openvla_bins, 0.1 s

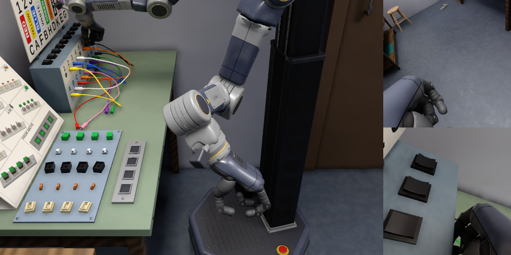R -431 -342 1567, -17 84 51, 29 -45 84, 0, tips 11 36 105, 19 56 108, 7 45 63, -10 43 56, -22 42 51. L 95 177 734, -5 92 39, -100 -6 3, 10, tips 18 -29 106, 18 -65 107, 6 -43 74, -10 -40 66, -22 -39 59. Base. Camera 1531, -4 -81 -58

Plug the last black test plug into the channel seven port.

129 128 128 128 128 128 1 128 127 128 128 129 128 128 128 128 128 128 128 128 128 128 128 128 128 128 128 128 27 128 128 128 128 128 128 128 128 128 128 128 128 128 128 128 128 128 128
